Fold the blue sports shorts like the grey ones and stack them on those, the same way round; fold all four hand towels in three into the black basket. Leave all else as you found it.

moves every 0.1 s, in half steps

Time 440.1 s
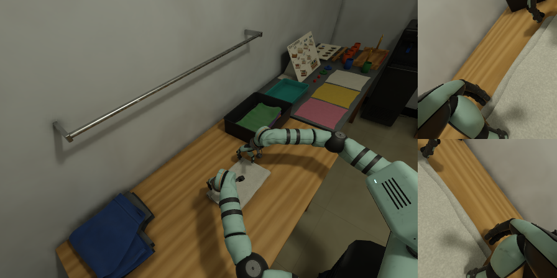C543 R531704428507600496416508553057t513505604i518574606m503574605e622661407 L492704381505600494561492421056t513495605i518426605m504426605e518666292

R502488500 L500488500503500503500
R502480499501500502500 L502480499
R502474499 L503474497500500500500
R503470497 L502470499
R503474497 L502472499
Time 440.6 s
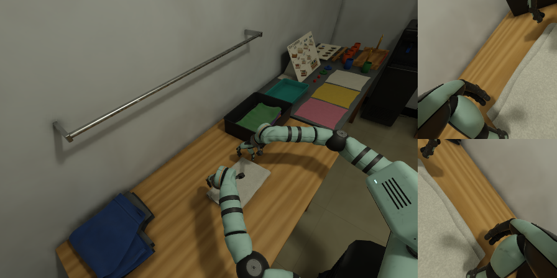C543 R531698428506600497416506553057t513505604i518574606m503574605e622659407 L492698382504600495561493421056t513495605i518426605m504426605e518664292

R502480499 L502478499
R502486499 L503486497
hold
L500496498
R503496497 L500496498
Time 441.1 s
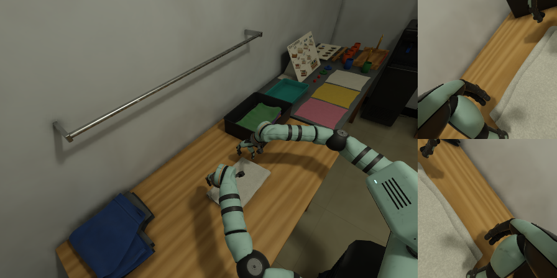C543 R531697428506600497416507553057t513505604i518574606m503574605e622658406 L492697382504600495561493421056t513495605i518426605m504426605e518662293

hold
R500500498 L502500500
R496506501500502500500 L499506504500498500500
R493514502500504500500 L496514509500496500500
R491522504500504500500 L494522515500496500500
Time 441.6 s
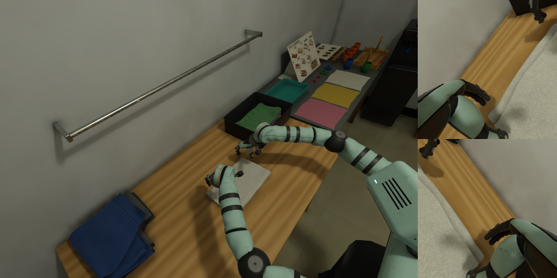C543 R529699429506600496417507555057t513505604i518574606m503574605e621659405 L491699384505600494562493422056t513495605i518426605m504426605e519663295

R489530503500506500500 L494528517500494500500
R491534504500506500500 L495534513500494500500
R494534500500504500500 L496536507500494500500
R498534500500504500500 L499534504
R500530498 L502528500
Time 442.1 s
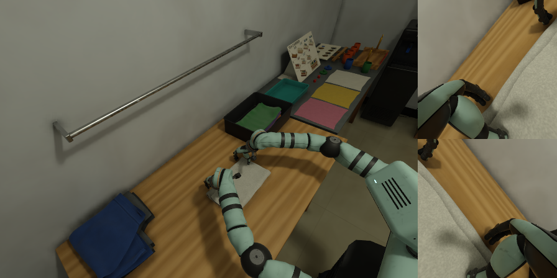C543 R527710430506600495419508558057t513505604i518574606m503574605e617664403 L489710387506600494565492425056t513495605i518426605m504426605e522668299

R503520497502502500500 L502520499501498502500
R503510497 L503512497
hold
Rt500501500
R502502499
Lt500501500
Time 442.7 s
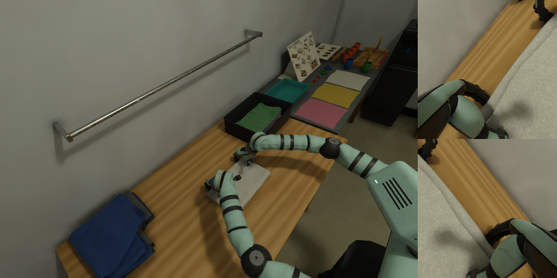C543 R527712430506600496420507559057t512504604i518574606m503574605e616666403 L489712387505600495566493425056t513495605i518426605m504426605e522670299

R505500497t500506500i500497499m500495500 Lt500495500i500505500m500505500
R507500496 L503498497
R507500496i500496500m500495500 L505498495i500505500m500505500
R507500496t501506500i500494500m500495500 L506498493t500495500i500505500m500505500
Rm500495500 L506498493i500505500m500505500
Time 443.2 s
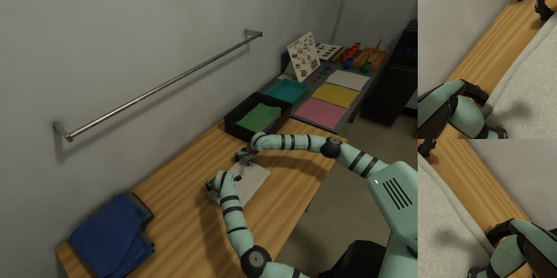C543 R527712429506600496420507559049t512508604i517570605m503569605e617666404 L490712386505600495566493425048t513492605i517431605m504431606e521670298

R505500495t500505500i500495500m500495500e498498500 L505498495t500496500i500505500m500505500
R508500494t500505500i500495500m500495500 L505498495t500496500i500505500m500505500
R507500496t500505500i500495500m500495500 L503498495t500496500i500505500m500505500
R507500496t501505500i500495500m500495500 L503498495t500496500i500505500m500506500
Ri500496500m500495500 L506498493t500496500i500505500m500506500
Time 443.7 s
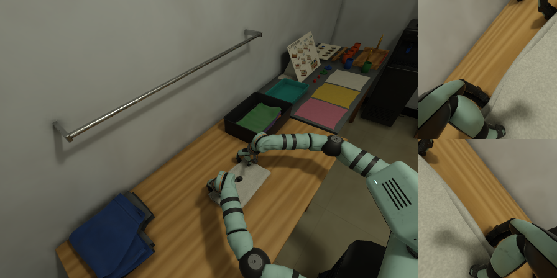C543 R529712428506600496420507559035t512513604i517562605m504560605e619665405 L491712385505600495566493425035t513487605i518439605m504440606e520670297

R505502495t500504500i500496500m500495500 L506498493t500495500i500506500m500506500
R507502496t500504500i500496500m500495500 L505500495t500496500i500506500m500506500
R507500496t500504500i500496500m500495500 L505500495t500496500i500506500m499506500
R507502496t501504501i500496500m500495500 L503498495t500495500i500506500m499506500
R507502496i500495500m500495500 L503498495t500495500i500506500m500506500
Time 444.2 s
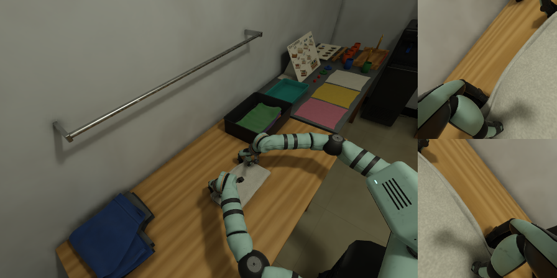C543 R530712428506600496420507559024t512518604i517556605m504553605e620664406 L492712384505600495566493425021t513481605i518447606m503449606e519670295

R507502496t500504500i500495500m500495500 L506500493t500495500i500507500m500506500e500496500
R505502495t500505500i500495500m500495500 L506500493t500494500i500507500m500506500
R505502495i500495500m500494500 Lt500494500i500508499m500507499
R507502496t500504500i500495500m500494499 L503500495t500494500i500509499m500507499
R507502496t500505500i500494500m500493499 L506500493t500497500i500509498m500508499
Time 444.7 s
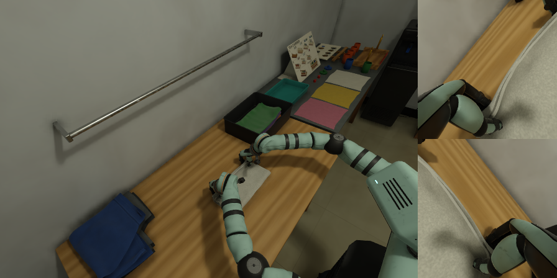C543 R531712427506600496420507559013t513523604i518550606m503547606e622664407 L493712383505600495566493425011t513478605i518454607m503455607e518669294

Rt500505500i500494500m500493499 Lt500490498m501505498
R505504497t500506500i500493499m500498499 Lt502476493i498514494m501509495
Rt500501499i500492498 Lt503465486i497521490m501512493
Rt500504499i500495498m500496498 Lt504463483i497523488m501513492
Rt501516496i499488496m501491497
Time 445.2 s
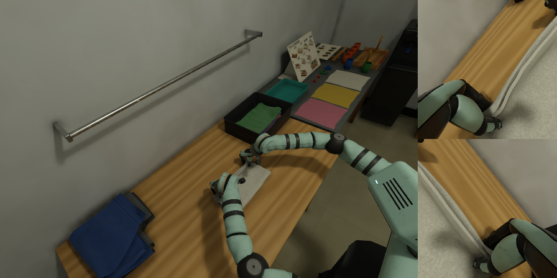C543 R531711426506600496420507559011t512523605i518546606m503546606e622664407 L493712383505600495566493425006t513477605i517458605m506457606e518669294

Rt503527491i498482492m501488495
Rt504534485i497477488m501486493 Lm500513493
Lt503465484
hold
Lt504464484m501514493
Rt504533485i497478489m501487493
R504498499 L501496496m501514492
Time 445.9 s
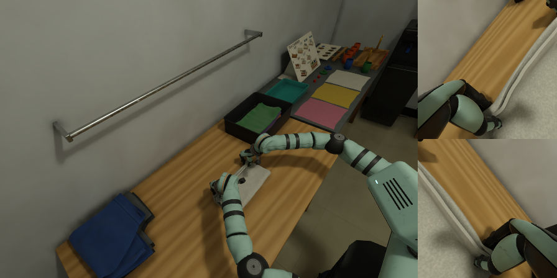C543 R531712426506600496420507559006t512526605i518544606m504544606e622664407 L493712383505600495566493425006t513476605i518458605m504458607e518669294

R505488497m501486493 L503486497i496522488
R508472494501500502500i497477488 L505472495502500500500
R513456491 L509456490
R516446487501500502500m501486492 L514446487503500503500
R519442484501500502500t504534484i497477488 L515442483
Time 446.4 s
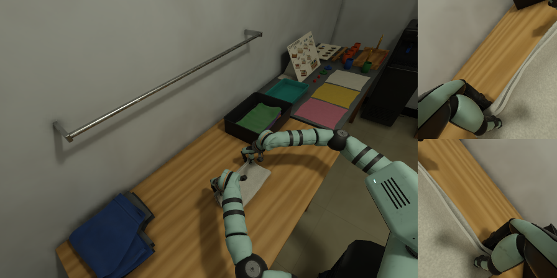C543 R533704425505600497419505559005t512525605i518544606m503543606e625659408 L495703382504600496566495425005t514476605i519459605m504458606e517665291

R521444481503500505500 L520444480503500503500
R524448477503500505500 L524446479503500503500
R526446478503500503500 L525446475503500503500
R527446476501500502500 L527448474503500503500
R527446476501500504500 L527446474503500503500
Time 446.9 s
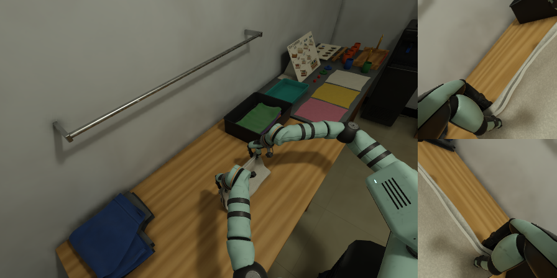C543 R539689419500600500419500559005t513525605i518543606m503543606e633651411 L501689376500600500566500425005t514476605i519458605m504458606e515658284

R527446476503500505500 L525446475503500503500
R526444478503500505500e517468498 L524446477503500503500
R526444478503500503500 L524444477505500503500
R521442481503500503500 L522442479505500503500
R516442486503500505500 L517444484503500505500
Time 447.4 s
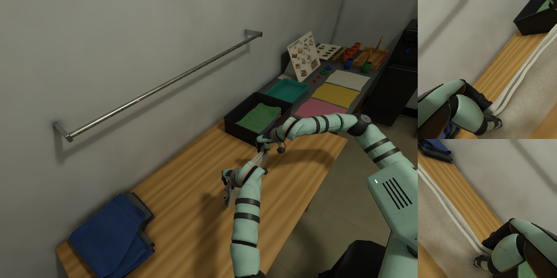C543 R545676414496600503420495559005t513525605i518544606m503543606e640643411 L507676371497600504566505425005t514476605i519458605m504458606e515650278

R513442491503500505500 L511442490503500503500
R510442492503500505500 L508440492503500503500
R508440494503500505500 L506440493503500503500
R505438495503500503500 L506438493505500503500
R505438495503500503500 L506438493503500505500
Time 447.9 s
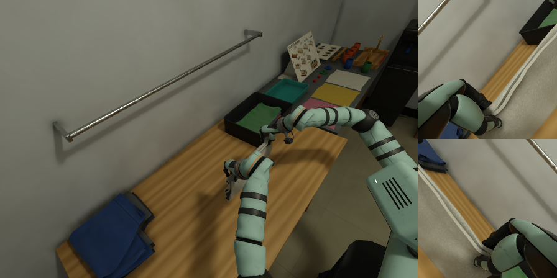C543 R547658412491599506420490559005t513525605i518544606m503543607e641636409 L509658369493599508566511426005t514475605i519458605m504458607e517643278

R505442495503500505500 L503442495503500503500
R503452497503500505500 L503452497503500503500
R502464499 L502464499
R502476499502500500500 L502476499501500502500
R502488500
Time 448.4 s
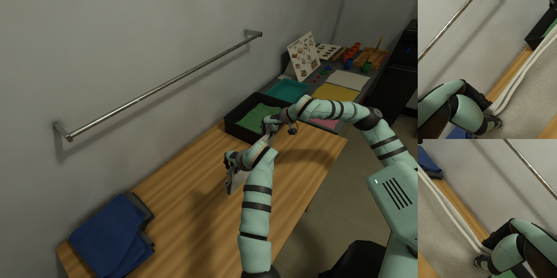C543 R548647411489599508420487559005t513525605i518544606m503543607e641632406 L509647368491599510566514426005t514475605i519458605m504458607e519638279

hold
hold
hold
hold
hold
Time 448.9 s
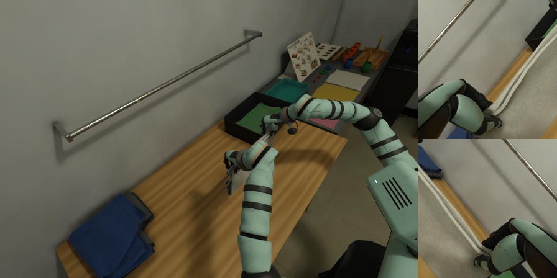C543 R548647412489599508420486559005t513525605i518544606m503543607e641632406 L509647368491599511566514426005t514475605i519458605m504458607e519638279

hold
hold
hold
hold
hold
